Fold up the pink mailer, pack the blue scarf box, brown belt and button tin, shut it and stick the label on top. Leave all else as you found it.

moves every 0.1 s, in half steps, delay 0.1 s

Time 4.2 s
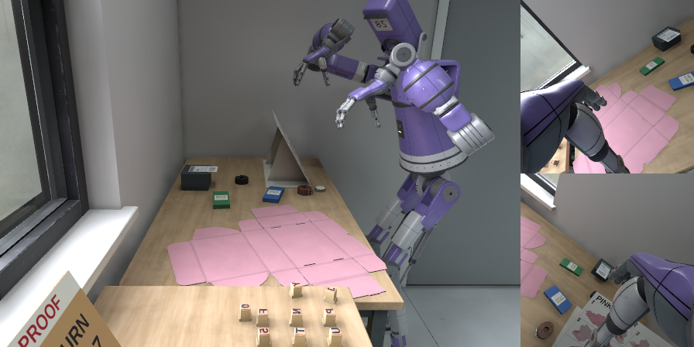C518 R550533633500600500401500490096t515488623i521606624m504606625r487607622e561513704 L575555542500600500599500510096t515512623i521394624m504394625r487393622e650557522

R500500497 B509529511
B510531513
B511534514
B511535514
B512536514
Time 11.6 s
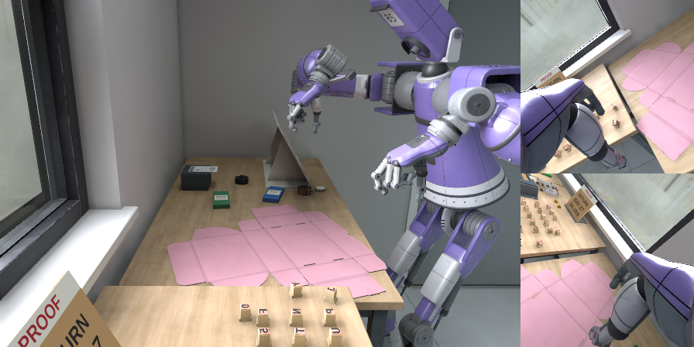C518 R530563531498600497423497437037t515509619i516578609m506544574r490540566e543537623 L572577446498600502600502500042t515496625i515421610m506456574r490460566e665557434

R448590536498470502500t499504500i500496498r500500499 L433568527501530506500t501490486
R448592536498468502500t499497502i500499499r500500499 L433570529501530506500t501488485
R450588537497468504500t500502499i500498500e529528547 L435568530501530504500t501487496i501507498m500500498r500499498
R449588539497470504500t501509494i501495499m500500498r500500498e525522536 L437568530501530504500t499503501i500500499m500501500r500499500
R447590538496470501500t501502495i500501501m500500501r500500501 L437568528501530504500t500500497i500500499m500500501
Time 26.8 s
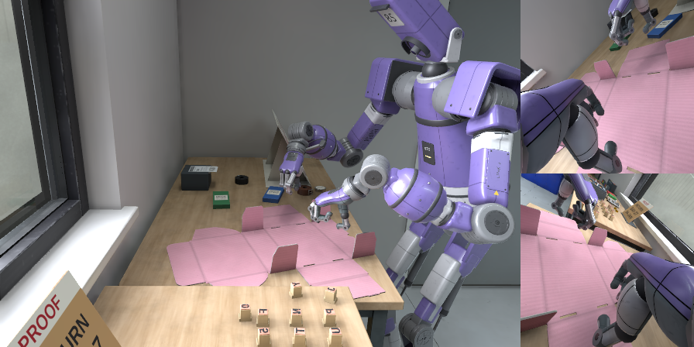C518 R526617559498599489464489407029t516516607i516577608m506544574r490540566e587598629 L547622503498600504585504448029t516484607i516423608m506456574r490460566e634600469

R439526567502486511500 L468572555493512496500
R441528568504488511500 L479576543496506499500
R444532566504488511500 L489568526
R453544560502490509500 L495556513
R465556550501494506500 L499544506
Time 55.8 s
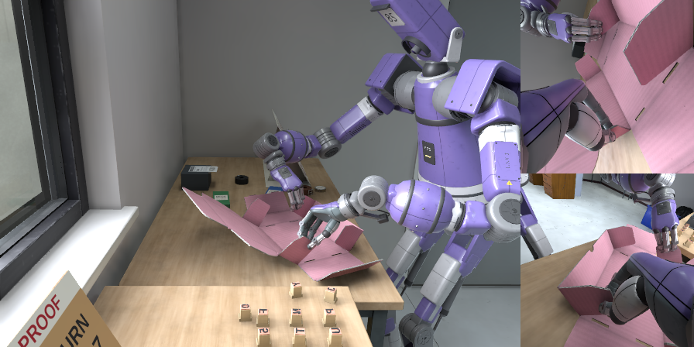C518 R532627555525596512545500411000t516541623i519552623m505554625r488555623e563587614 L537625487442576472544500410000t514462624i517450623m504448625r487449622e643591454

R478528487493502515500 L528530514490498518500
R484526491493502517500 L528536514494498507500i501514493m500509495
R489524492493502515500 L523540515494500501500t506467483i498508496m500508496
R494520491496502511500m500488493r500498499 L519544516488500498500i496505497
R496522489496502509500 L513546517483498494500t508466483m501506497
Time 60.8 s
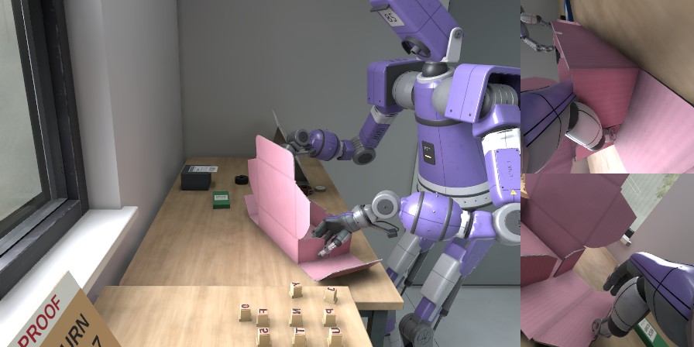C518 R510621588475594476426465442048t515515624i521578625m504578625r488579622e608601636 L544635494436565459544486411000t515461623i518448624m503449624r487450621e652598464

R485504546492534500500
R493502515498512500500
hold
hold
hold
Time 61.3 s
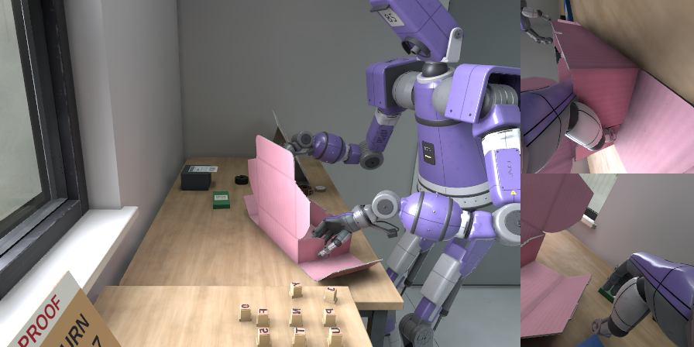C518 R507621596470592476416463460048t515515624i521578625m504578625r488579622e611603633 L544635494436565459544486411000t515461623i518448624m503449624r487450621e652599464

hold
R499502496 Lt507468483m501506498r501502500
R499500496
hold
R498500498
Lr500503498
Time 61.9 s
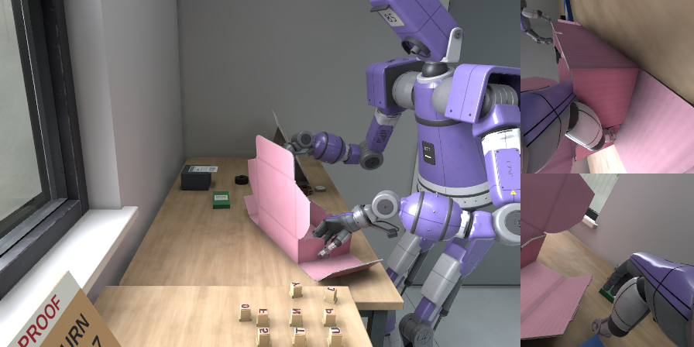C518 R507621596470592476416463460048t515515624i521578625m504578625r488579622e611603633 L544635494436565459544486411000t515461623i518448624m503449624r487450621e652599464

hold
R497514495498500498500
R492538490495498493500
R487554485494496489500
R485558485495496487500 Lr501502499
R492548478497496485500
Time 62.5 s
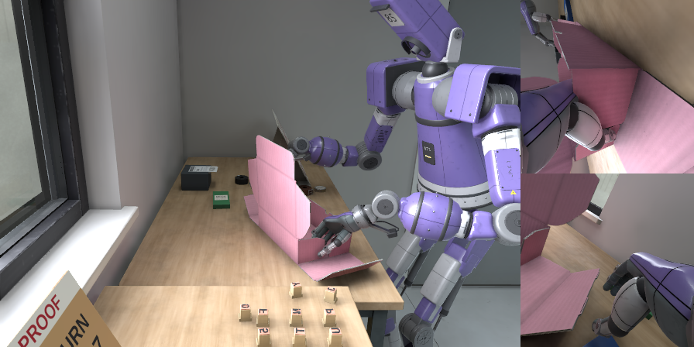C518 R505631593478593472415467459048t515515624i521578625m504578625r488579622e607603631 L544635494436565459544486411000t515461623i518448624m503449624r487450621e652599464

R507528467501494484500
R515514456502494482500
R518512453504492482500
R516512452504492482500
R516512452502492482500
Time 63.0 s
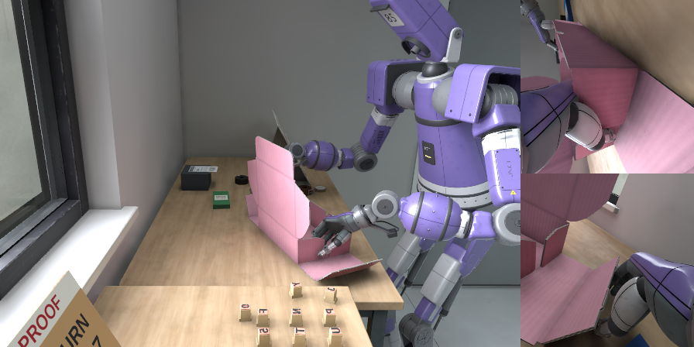C518 R509636582495596472413482454048t515515624i521578625m504578625r488579622e602604628 L544635494436565459544486411000t515461623i518448624m503449625r488449621e652599464

R514508462498494491500
R512500480491498513500
R512496492485498525500e550510496
R511496498484498529500 Lt506468483i501517491r500501500
R511496498483500531500
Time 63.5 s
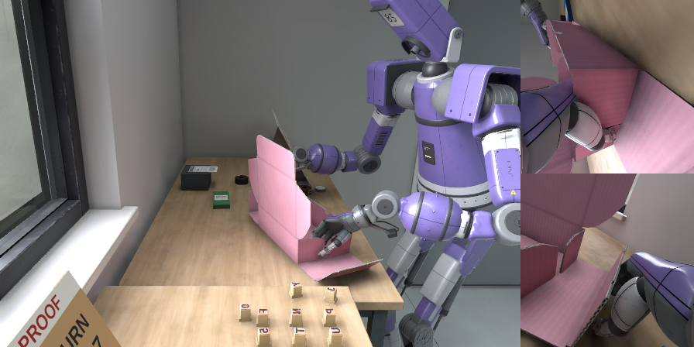C518 R512636577486592464417469453048t515515624i521579625m504578625r488579622e609605626 L544635493436565459544486411000t515461623i519448624m503449625r488450621e652598464

R511496494484500529500
R514494491484500527500 Li499515493m501507497r500502499
R516492483487500524500t501499501i501499501
R515486475496496518500
R515474466509492506500
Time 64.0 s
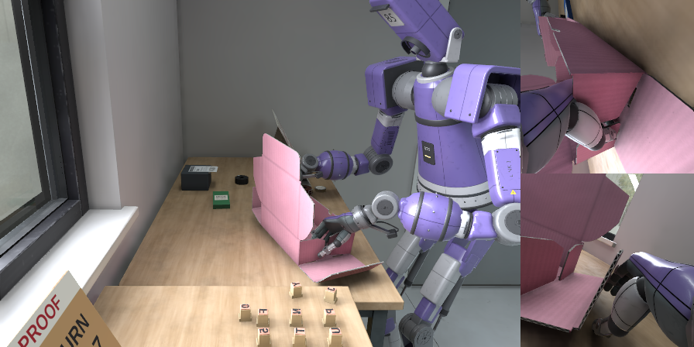C518 R515633573466582454427446457048t515515625i520578626m504578625r488579622e619606626 L544636493436565459544487411000t517460623i521447625m503449625r487451621e652598464

R513462464516488499500 Lt502470484m501505497r501503499
R513452464518486500500i502501500
R513444466516484501500i502502500
R513436464512484502500t500501499i502501499 Lm501507496
R511450474507488504500i502502499e478500498
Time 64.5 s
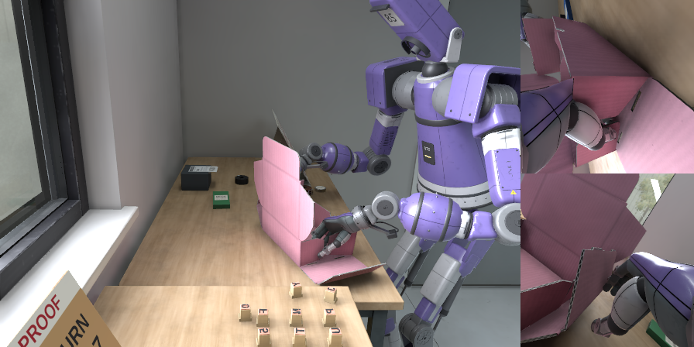C518 R519620565470588463434453442048t516515625i521577626m504578625r488579622e614606626 L544635493436565459544486411000t516459623i521447625m503449625r488451621e652598464

R505476487
R501496496500498500500i501502500
hold
Ri500501500
Ri499501500
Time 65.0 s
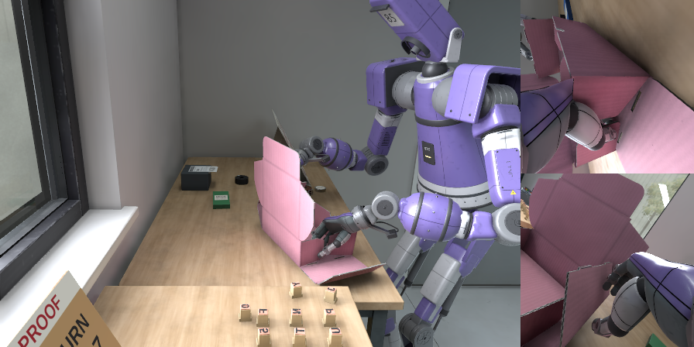C518 R520617563471588463436453440048t516516624i522579625m504578625r488579622e613606625 L544636493436565459544486411000t516460623i521447625m503449624r488451621e652598464

hold
R500500500i499501501
hold
R500500500
hold
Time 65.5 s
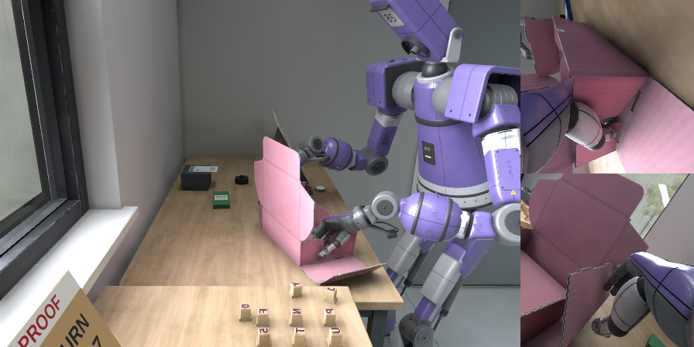C518 R520617563470588463436453440048t516516624i521579626m504578625r488579622e613606625 L544636493436565459544486411000t516460623i521447625m503449624r488451621e652598464

hold
R517504479504492503500
R531506459509482508500
R527498457514466513500
R518490461517450518500t501499501e443478539 Lt501471485i498517492m502506497
R509494467516442520500t502498501e429470541
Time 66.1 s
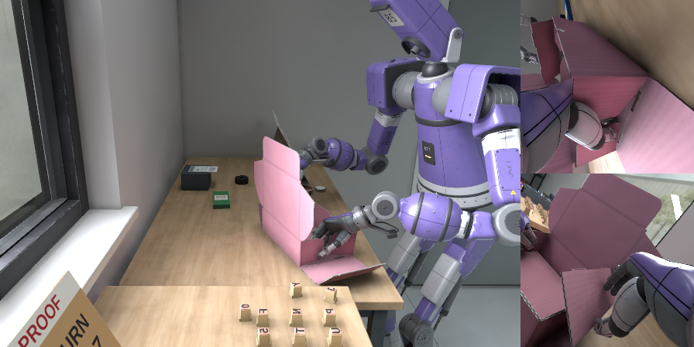C518 R525616556470589464451454426047t513517624i521580626m504578625r488579622e608604630 L544635493436565459544486411000t516460623i521447625m503449624r488451621e652598464

R506498473516440520500i501499499e426468534
R504500480514440521500t502499500e428470522 Lt501470485i495513494m500507497r500503498
R503502484512440521500i501499499e433474511
R500506488510442520500t501500500e437478497
R498512489508446520500 Li496516492
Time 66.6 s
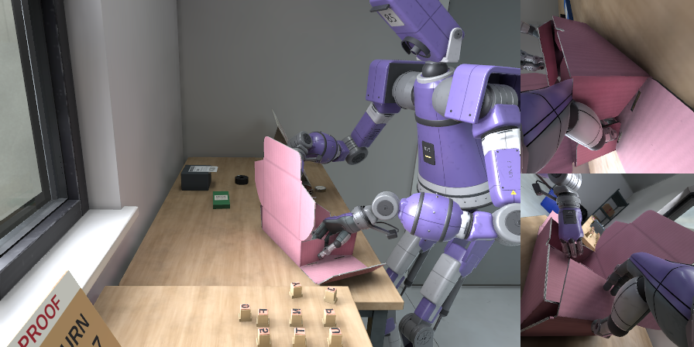C518 R526616550474588460513462408050t516514624i521578625m504578625r488579622e589596634 L544636493436565459544487411000t516459623i523446625m504449625r487451620e652599464

R500522492508458520500t500501500
R502528492512470523500t500502500i500499501
R503534496520486524500i500499501 Li494514493
R502534500524496523500t500501500i500498501m500497500r500497500
R502536498519502516500t499499500i500495500m500495500r500495500
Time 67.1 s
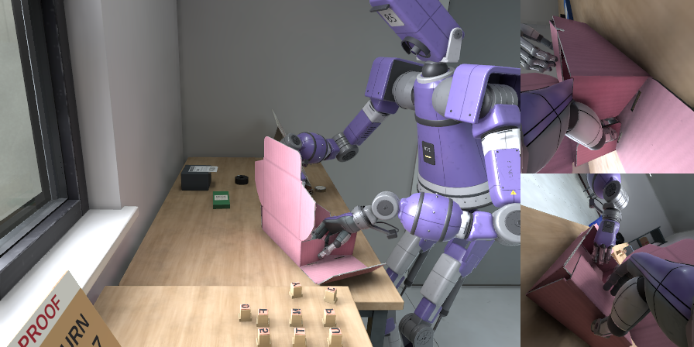C518 R526623549467587464540478411048t516515625i521579626m504578625r488579622e585595633 L544636493436565459544487411000t516460623i524447625m504449625r487452620e652598464

R499542494513502509500i500499500 Li497518491
R495544495505502505500m500495500r500495500
R488540500497500504500m500495500r500495500 Li498520490m501507496
R487538505494500501500t500504500i500497500m500499500 Li501521490
R486530507492502500500t500508499i500495499m500498499r500498500
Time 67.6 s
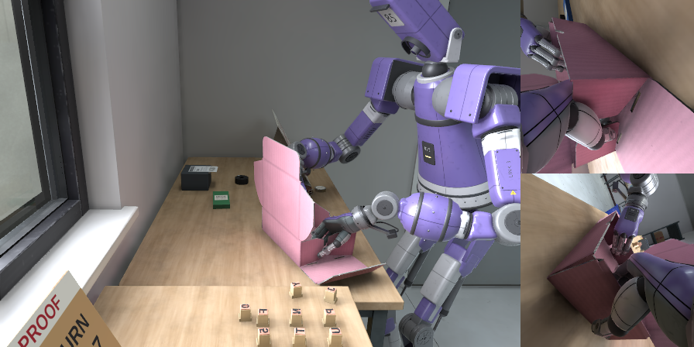C518 R525633548461587469541486410047t515514625i521579626m504573626r488571622e586597631 L544636493436565459544486411000t515459623i520446625m504449625r487451620e652599464

R489522506492502498500t501509499i500495499 Lt502471485i498519491
R491514506494502499500t501509499i500493499m500495499
R493508507494502499500t500508499i500493499m500494499
R493506507496502497500t500507499i500492499m500493499
R493504507496500497500t500507499i500491499m500493499
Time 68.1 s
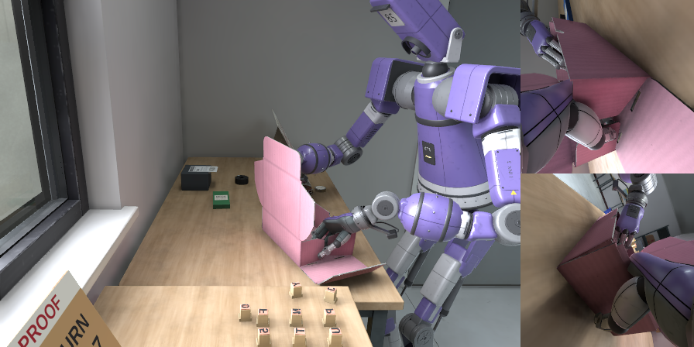C518 R524636548462585463540479411033t516526623i521575625m504573625r488572622e588598630 L544636493436565459544486411000t516460623i522447625m504449625r487451620e652599464

R493504507496500499500t500507499i500491499m500492499r500498499
R494504507494502499500t500507499i500490499m500492499r500498499
R494504507495502497500t501508498i499490499m500492499
R494504507495500497500t501510497i499490498m500491498
R494502509494500499500t502512497i499489498m500490498r500499500
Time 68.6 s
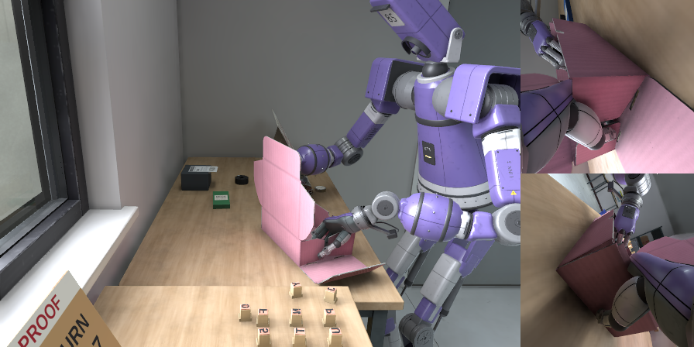C518 R524636548463584460539475411024t515530623i521570625m504569626r488570621e588598630 L544636493436565459544487411000t516460623i522447625m504449625r487451620e652599464

R494502509494500499500t502513496i500489497
R494502507494500499500t502514496i500488497m500490497
Rt502516495i500488497m500489497r500498500
Rt502517494
Rt502519494i499488497m500489496
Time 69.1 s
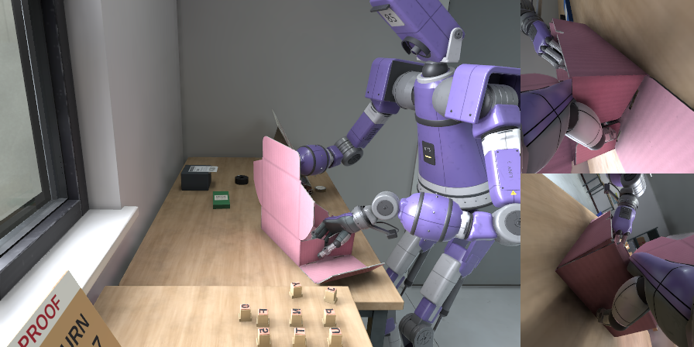C518 R523636549464583458538472412020t515532623i521567625m504567626r488569621e588598630 L544636493436565459544486411000t516460623i522447625m504449625r487451620e652599464

Rt503520493i499487497m500489496r500498500
Rt503521492i499487496m500488495
Rt503522492i499486496m500487496r500497500
Rt503524491i499485495m500487495
hold
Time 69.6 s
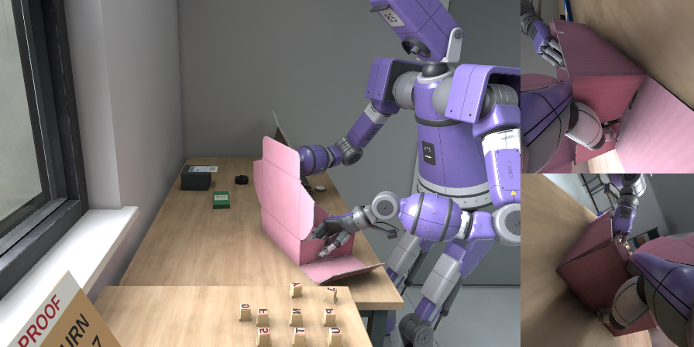C518 R523636549465584458538472412018t515532623i521565625m504566626r488567621e588598630 L544636493436565459544486411000t516460623i522447625m504449625r487451620e652599464

Rt504526489i500484495m501486495r500496499
Rt504527489
R495506505494500499500t505528488i500483494m501485494 Lt500482493i498511495m500505498r501502499
R495510505492500498500t505529487i499483494 Lt500497499i500502499m500501500r500501500
R495516505490500498500 Lt500501500i500499500m500499500r500499500
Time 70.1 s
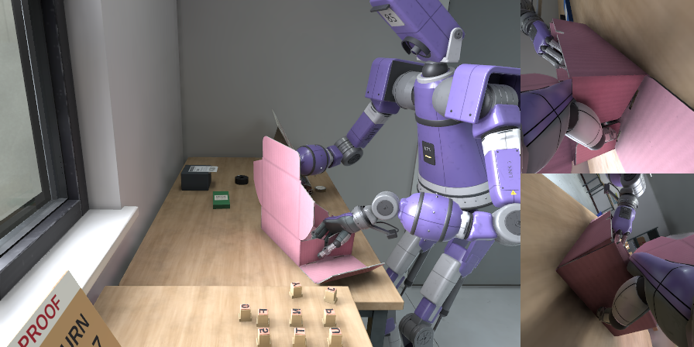C518 R523636549465583457538471412015t515534623i522564625m504565627r487567621e588598630 L544636493436565459544486411000t516460624i521447625m504449625r488451620e652598464

R493520507488500498500 Lt500501500i501498500m500498500r500498500
R493524505t504527488i499481493r501495499 L498504498500500498500t500501499i500498500m500497499r500497500
R495524503503500505500 L496500497501502496500t500501500i500497500m500497500r500497500
R496524501511498508500 L495496497501504494500t500507500i500492500m500491500r500489500
R496524499513498509500 L495492495503506495500t500515500i500487500m500487500r500483501
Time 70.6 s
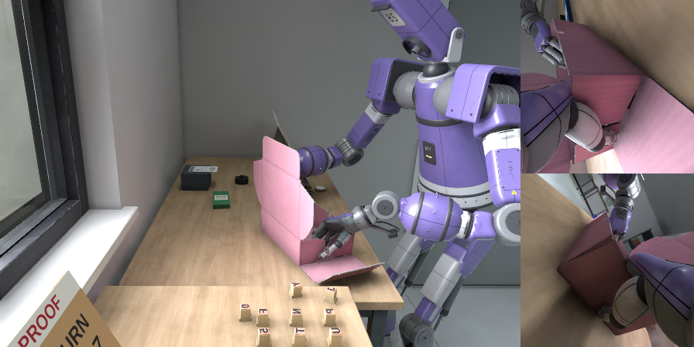C518 R523636550466583457538470412012t515536622i522562625m504564626r488566621e588598630 L545636493437567460543486411004t516463624i522444625m504445625r487448621e651597462

R498522500513500509500 L499480496508504491500t500520500i499483501m500487500r500479501
R498520500507500507500 L506454499516498483500t500517500i499483500m500485500r500486501
R498516500 L513432505523492476500i499489500m500487500r500488500
R498514502 L517428506526490475500t499504501
R496514501 L516440503529486475500m500496500
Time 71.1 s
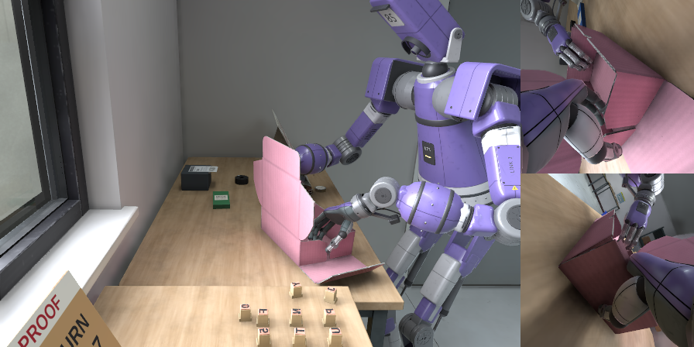C518 R523636550464585461540476412010t516537622i522562625m504563626r488565621e587597630 L547625493448580469542492410046t515485624i521422625m504424625r487424622e646592455

R496512501 L510454500534478474500
L505472495533472476500
L500488490535464479500
L501500484538458483500
L508504473537452487500
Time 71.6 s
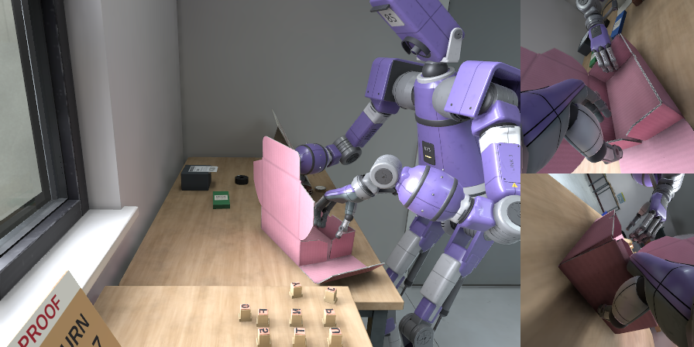C518 R523636550464585461540476412010t516537622i522562625m504563626r488565621e587597630 L551617493473595487564508424048t515485625i521422625m504422625r487421622e644592456

L516504462532450492500e549514518
L524504450527448499500e567514520
L533506439521446506500e583510523
L541506431516444509500e593508533
L546504422514440513500e596510550
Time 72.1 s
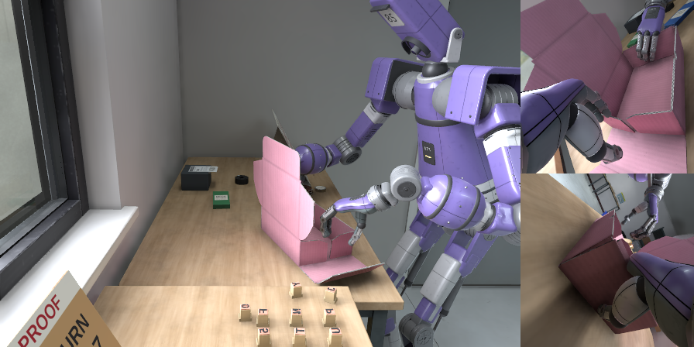C518 R523636550464585461540476412010t516537622i522562625m504563626r488565621e587597630 L557618480476597502591523466048t515485625i521422625m504422625r487421622e663595461

L551504419513438515500e590514567
L551504420513440515500e574518578
L549504420511440515500e555522589
L543504431510448512500e534520582
L522502464505472505500
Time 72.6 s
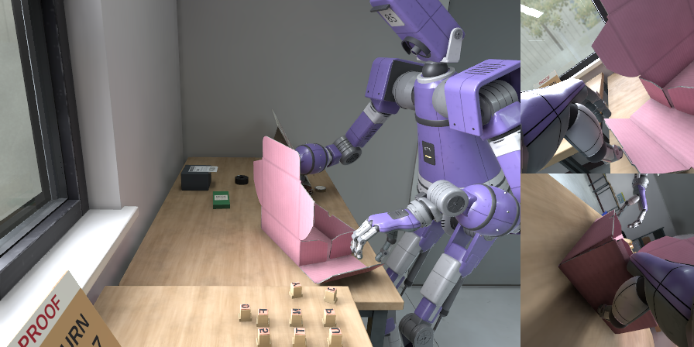C518 R523636550464585461540476412010t516537622i522562625m504563626r488565621e587598630 L571618459463593498590536523048t515485625i521422625m504422625r487421622e682599481

hold
L496502499
L498502502
L496514501502500500500
L488544500507502497500
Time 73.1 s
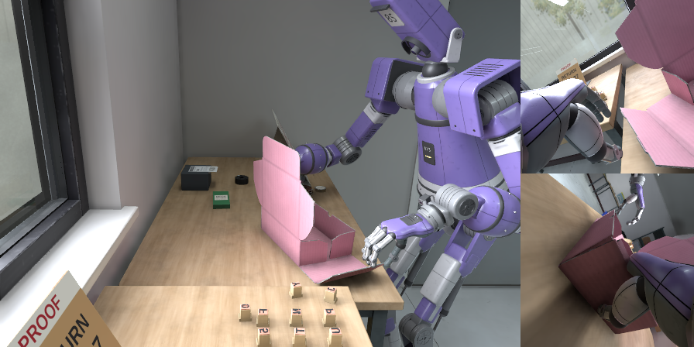C518 R523636550464585461540476412010t516537622i522562625m504563626r488565621e587597630 L572619456462592497588537530048t515485625i521422625m504422625r487421622e682600483

L482568496511504496500
L480576496513504495500
L478568506514502493500
L474540529515502487500
L469518551516500481500
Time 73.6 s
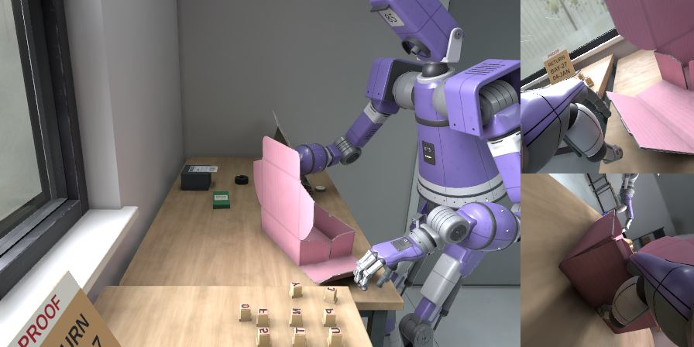C518 R523636550464585461540476412010t516537622i522562625m504563626r488565621e587597630 L568635457467594508590529532048t515485625i521422625m504422625r487421622e675602481

L466510558517500477500
L471506551513500486500
L487502532500500508500
L503496517490500529500
L508496512487500536500t501500500i500500501
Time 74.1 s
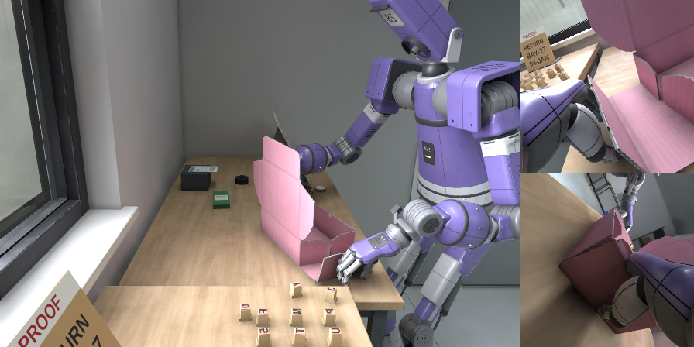C518 R523636550464585461540476412010t516538622i522562625m504563626r488565621e587597630 L562636469469594514591525533047t514484625i521422625m504422625r487421622e671605487

L504496511487500536500
L501496515487500534500t502501499
L500494520487502532500
L494488527490504520500i501501500
L489478534490506508500
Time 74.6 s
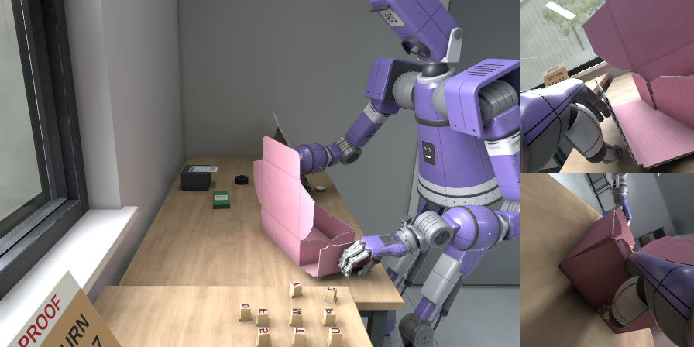C518 R523636550464585461540476412010t516537622i522562625m504563626r488565621e587597630 L562634472445584505581551529049t516485624i519420626m504422625r487421622e680603493

L480464539487510493500i502503499
L477456542487516483500t499500500i503503499e467516512
L477448544489520485500t500500501i503503500
L476444548487526491500i503501500
R498510502t502526488i498484494m500487495r500496499 L477456542481534494500t503494500i500502500m500501500
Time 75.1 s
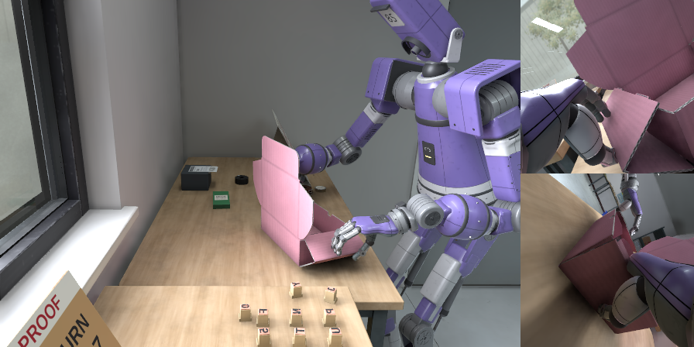C518 R522636550464585461540477411006t516538622i522559624m504560625r488564621e587597630 L557623482451587502587548513050t513487624i521421625m504422625r487421622e673606493

L478468538476544497500t502490499i499505499m500502500
L479480533476552499500t501490499
Rt503526487i498485494 L482488527476556499500t501494500m500502500r500507500
L485496522475558501500t501500500i500500501m500499500r501500500
L488500518475560503500t500503500r500499500e457436391
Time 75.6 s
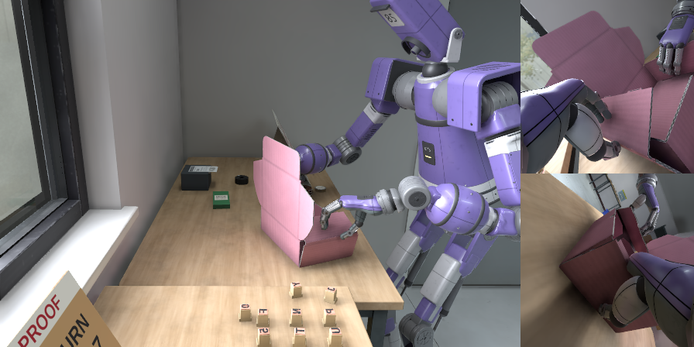C518 R522636550464585462539477411005t515539622i521558624m504560626r488563621e587597631 L552616492454589503582544464037t515477624i520426624m504424625r487424622e664597464

L489504512479560504500t500504500i501498500e453436409
L491506506481556504500t499506500i501497500m500498500e453444429
L491510502480550506500t500505501i501496500
L493516503480542508500
L497524504478530508500
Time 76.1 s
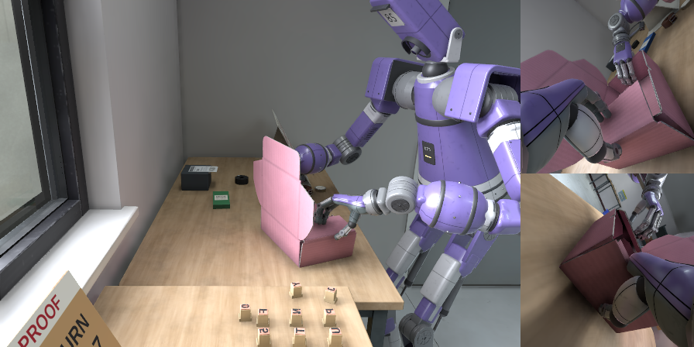C518 R522636550464585463539477411005t515539622i520558624m504560626r488563621e587597631 L550618494452588508550535421048t515484624i521422625m504421625r487421622e653585448

L499530504473518505500t500494500i500504500m500504500r500504500
L501532504470506498500i500511500m500510500r500505500
L499534504472500496500i500505500m500504500r500505500
L497538505480500496500t500495500i500498500m500504500r500505500
L494552499489500496500t500496500m500504500r500505500
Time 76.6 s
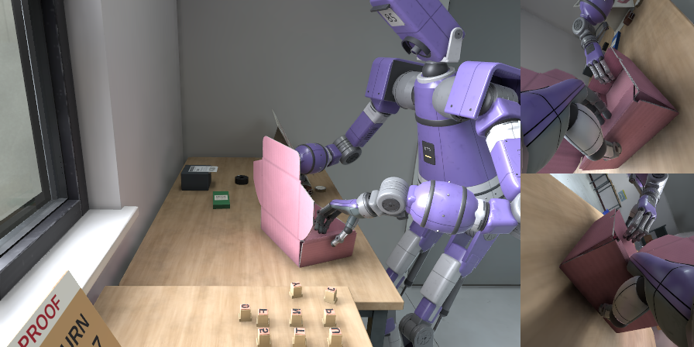C518 R523636550464585462539477411005t515539622i520558624m504560626r488563621e587597630 L550624495450587494540516410039t515479625i519423625m504428625r487426622e649586449

Rt504527487i500484494m501487495 L494560491495498497500t500501500i502500500m500499500r500502500
L493558484500498502500t500494499i501505500m501502501
L493534484505498507500m500501500
L495524487505498505500t501492498i500506499m500505499r500501500
L496516487504498503500t501494499m500506499
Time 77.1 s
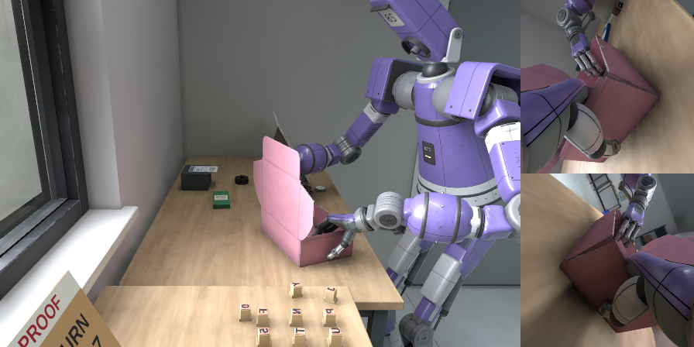C518 R522636550464585463539478411004t515539622i520558625m504559626r488563621e587597631 L549635493448585494540517410035t515474624i521422625m504425626r487427622e650588451

L498512487504498501500t500494499i500506500
L500508488504498501500t500495499i500505500m500506499
L500508488504500501500t500496499i500506500
L498508487504500501500t500496499i500506499m500507499
L498506487504498503500t500494498i500509498m500509498
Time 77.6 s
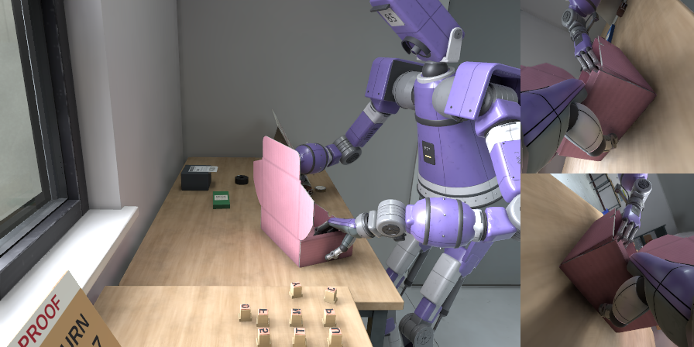C518 R522636550464585463539478411004t515539622i520558625m504559626r488563621e587597631 L548635493447585498539522411026t516466622i521424625m504426625r487427622e651588451

L500506488504498503500t501494498i500509498m501510498
L500506488504498503500t501493498i500510499r501504499
L501506486505500503500t501492498m500510498
L501506486505500503500t501491497i499510498
L500504488504498503500i499511498m500511497
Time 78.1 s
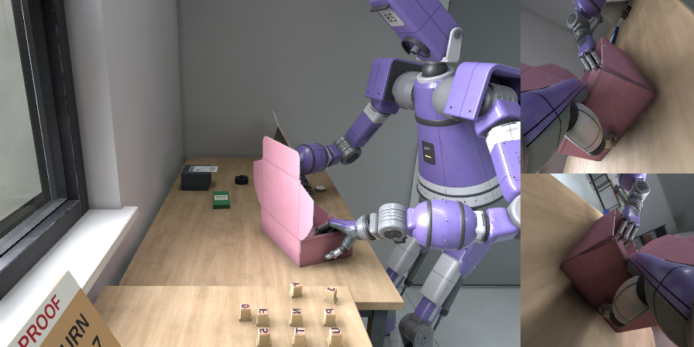C518 R522636550464585463539478411004t515539622i520558625m504559626r488563621e587597631 L548636493445584502538527412022t516463622i521426626m504427626r488427622e652588451

L500504488504498503500t501491497r500505499
Lt502490497i499511498m500512497
Lt502489496i499512497
Lm500512496
Lt502488495i500513497r500506499
